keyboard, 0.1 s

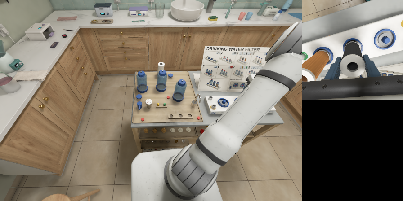R 569 565 487, 0 100 0, -99 0 16, 48. Base. Camera 703, 0 80 61, 100 0 0

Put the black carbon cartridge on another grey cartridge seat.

> z11
